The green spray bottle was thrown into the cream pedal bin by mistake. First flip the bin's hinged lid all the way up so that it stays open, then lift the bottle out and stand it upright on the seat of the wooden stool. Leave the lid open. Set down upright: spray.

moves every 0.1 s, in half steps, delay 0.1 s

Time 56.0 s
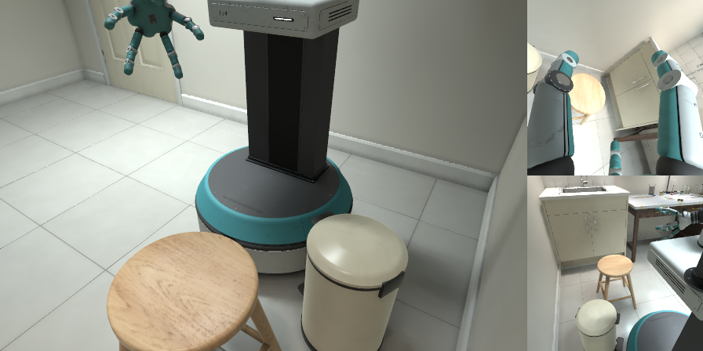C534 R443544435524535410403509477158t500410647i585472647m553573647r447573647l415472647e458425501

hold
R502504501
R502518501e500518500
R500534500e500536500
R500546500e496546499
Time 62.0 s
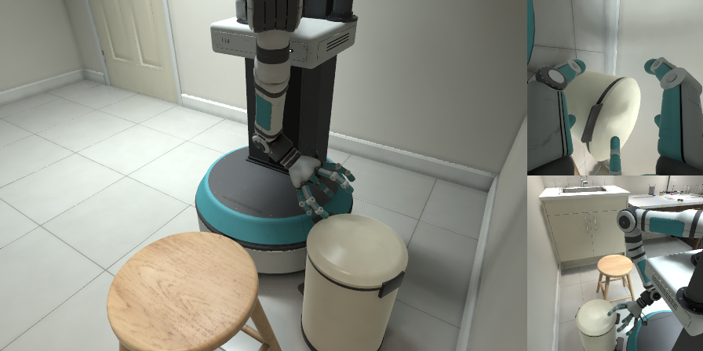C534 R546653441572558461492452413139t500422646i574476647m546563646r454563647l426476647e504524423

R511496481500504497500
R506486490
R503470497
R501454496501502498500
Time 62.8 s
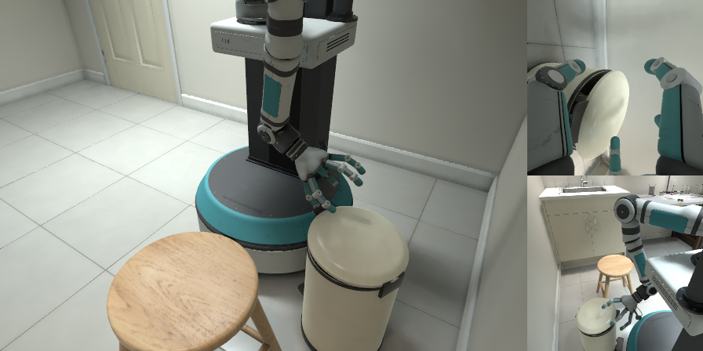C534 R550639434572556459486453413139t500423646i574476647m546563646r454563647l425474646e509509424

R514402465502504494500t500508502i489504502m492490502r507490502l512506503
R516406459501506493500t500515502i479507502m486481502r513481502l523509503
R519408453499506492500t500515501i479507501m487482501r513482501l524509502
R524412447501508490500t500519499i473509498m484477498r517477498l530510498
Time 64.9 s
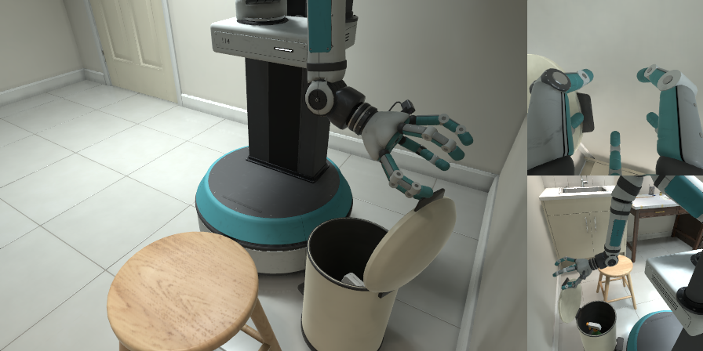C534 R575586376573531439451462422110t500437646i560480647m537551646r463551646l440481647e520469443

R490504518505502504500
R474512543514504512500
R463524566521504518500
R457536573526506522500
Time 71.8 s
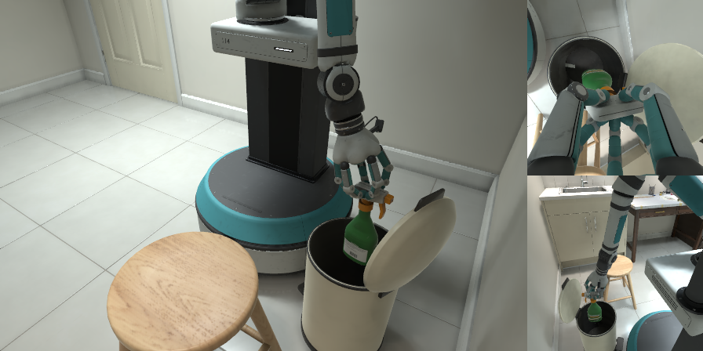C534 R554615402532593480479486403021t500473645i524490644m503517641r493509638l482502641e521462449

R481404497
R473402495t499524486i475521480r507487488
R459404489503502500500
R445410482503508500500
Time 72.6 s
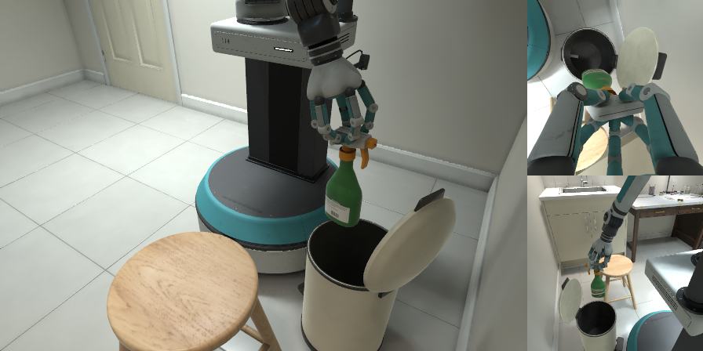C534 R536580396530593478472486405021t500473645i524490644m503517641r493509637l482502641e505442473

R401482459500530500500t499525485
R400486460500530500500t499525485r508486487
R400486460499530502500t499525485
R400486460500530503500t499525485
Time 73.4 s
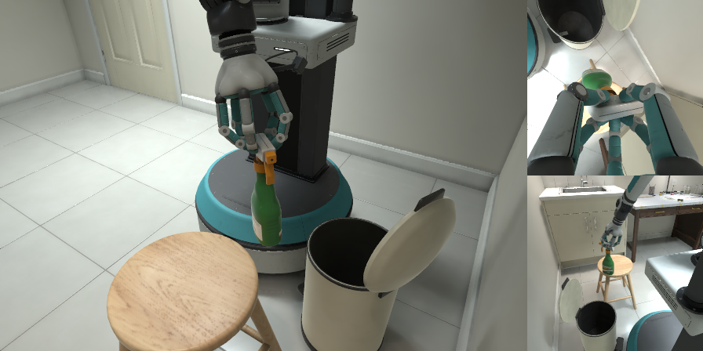C534 R493574378518593468436487425021t500473645i524490644m503517641r493509637l482502641e492443469

R400492460502526501500t499525485i476523480
R401496459502526501500t499525485
R403500460500524503500t499525485
R410512464500522503500t498525485r508486487
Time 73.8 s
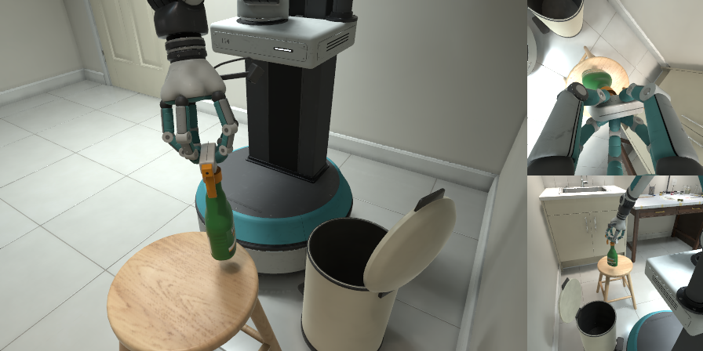C534 R471574369511593466422487438021t500473645i524490644m503517641r493509637l482502641e485447464

R431532473499518502500t498525485
R456548484499512502500t498525485
R480546493t498525485
R494534500t498525485i476524479
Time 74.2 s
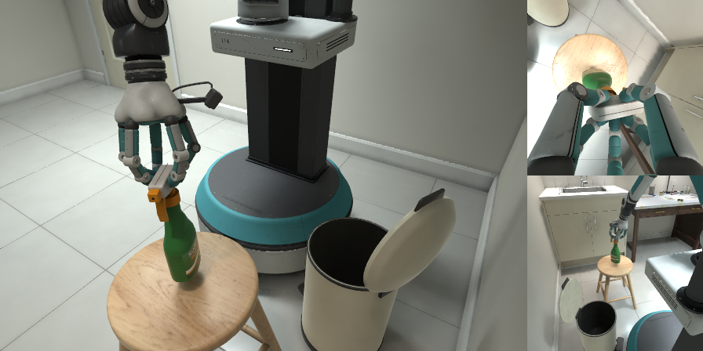C534 R456581362505594465415486449021t500473645i524490644m503517641r493509637l482502641e478454456

R500522503t498525485
R502516504t498525485
Rt498525485
Rt498525485
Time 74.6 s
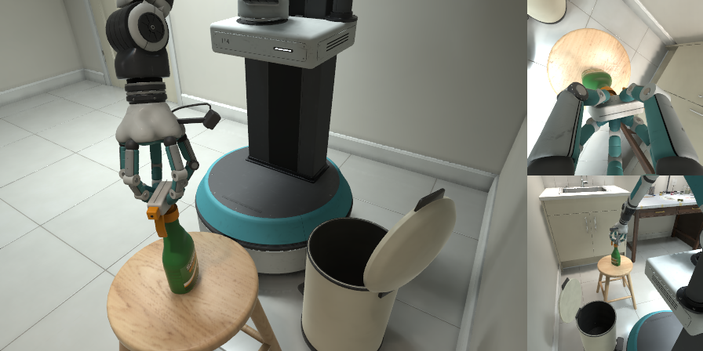C534 R455587362505593465415485450021t500473645i524491644m503517641r493509637l482502641e477458453

Rt498525484
Rt498525484l515478495
R500506503t499516492i482514488m507488498r505491493l510488498
Rt500503499i497503499m501498500r501498499l502498500
Rt500499500i501500500m500501500r499500500l499500500
Rm501501500
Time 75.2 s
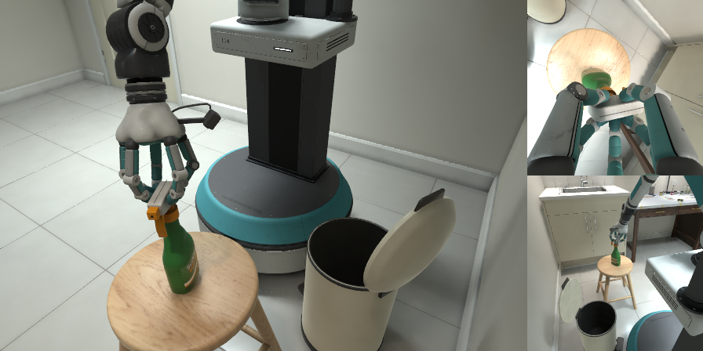C534 R455587362505593465415485450023t500472645i525490644m503518641r492510638l482502641e477458453

Rt500499500i501501500r499500500l499499500
Rm502500500r499501500l499498500
Rt500497500i503500500m503503500r498503500l497497500
Rt500491500i510499501m513511503r490514505l486492503
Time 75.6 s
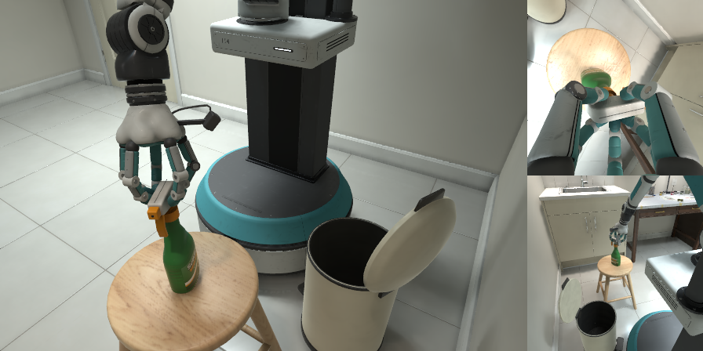C534 R455588362505593465415485450026t500470645i527489645m504519641r491511638l479502641e477458453

Rt500487501i515498502m518517505r487518508l480489505
Ri511499501m516511504r489516507l485489504
Rt500496501i505499501m509505503r493510504l493493503
Rt500501500r497506502
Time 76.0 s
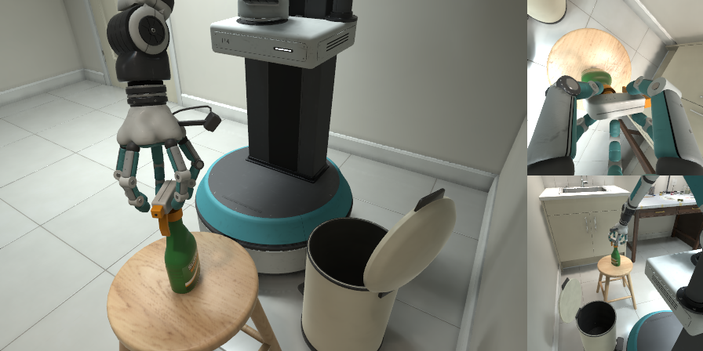C534 R455588362505594465415485449061t500458646i539487646m521533645r479528645l463490646e477458453

R497496503t500498500i503499501m504503501r496507501l496497501
R493496502t500494500i507498500m505506500r494508501l493497500
R490496502t500490500i510497500m507508500r493510500l490496500
R487494502t500489500i511496500m507509500r493510500l489496500
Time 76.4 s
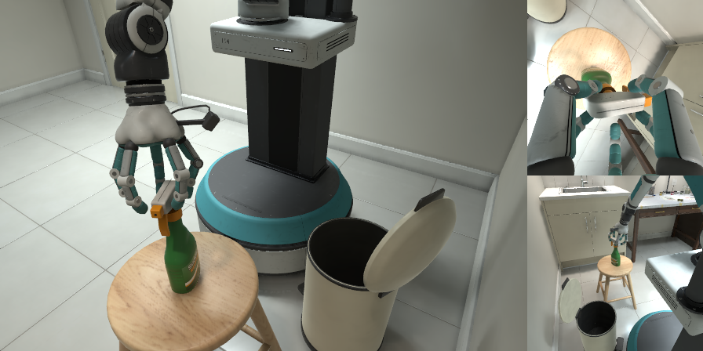C534 R454588362505594465415485449074t500454646i544486647m526536647r474536646l458487647e476458453

R488480505t500489500i511496500m507510500r493510500l488496500
R494454510t500490500i509497500m506509500r494509500l490496500
R505432525497500500500t500494500
R517426551493500502500
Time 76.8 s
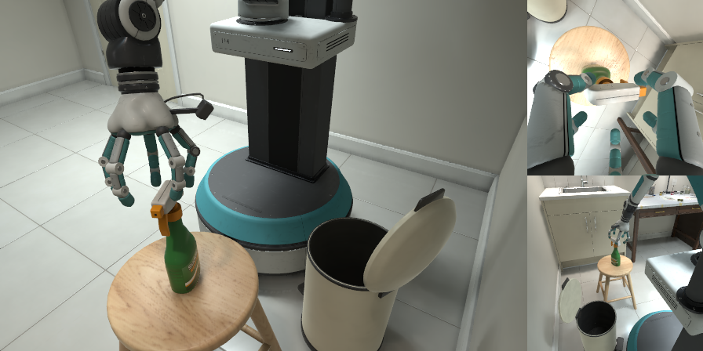C534 R453582364505593465415485449100t500441646i556482647m534547647r466547647l445482647e476456455

R528432576487500502500m501501500
R535450592483500504500l499500500
R537468596482500506500
R531480584485500506500
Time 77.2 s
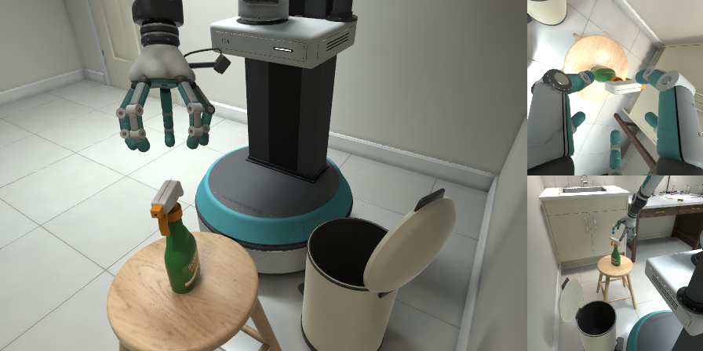C534 R459569380502589455415478452104t500440646i557481647m535549647r465549646l443481647e483443473

R522486561490500502500
R511494530494500500500
hold
hold
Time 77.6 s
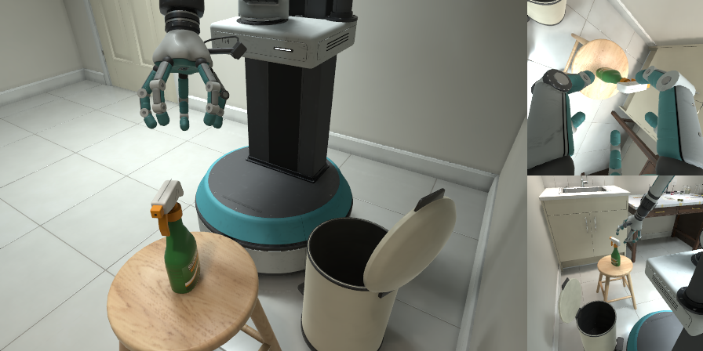C534 R463567390500586449416472453104t500440646i557481647m535549647r465549646l443481647e488437485

hold
hold
hold
hold
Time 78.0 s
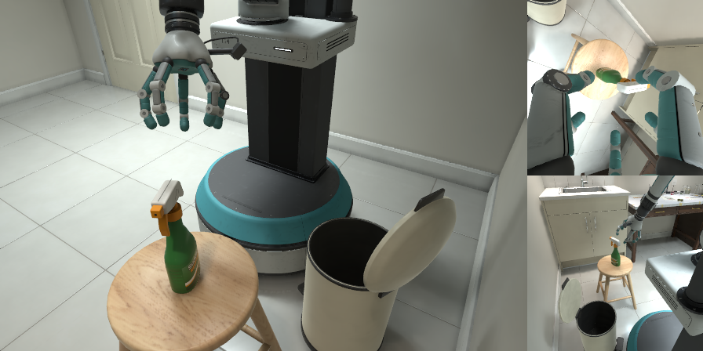C534 R463567390500586449416473453104t500440646i557481647m535549647r465549646l443481647e487437485

hold
hold
hold
hold
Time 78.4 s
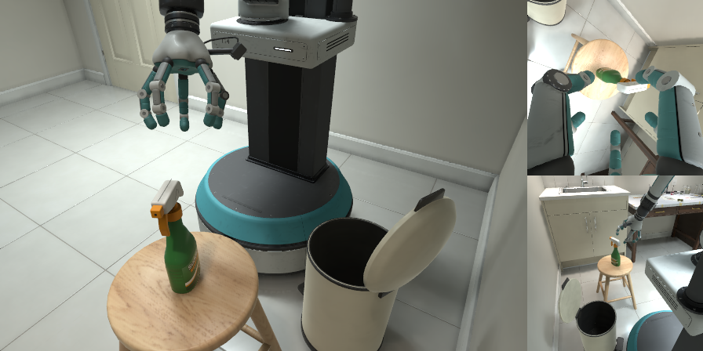C534 R463567390500586449416473453104t500440646i557481647m535549647r465549646l443481647e487437485

hold
hold
hold
hold
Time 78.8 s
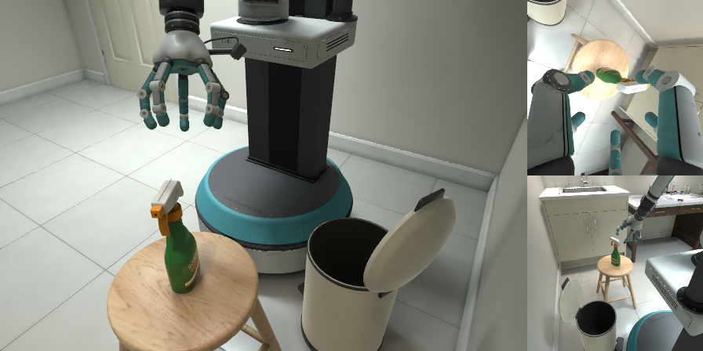C534 R463567390500586449416473453104t500440646i557481647m535549647r465549646l443481647e487437485

done
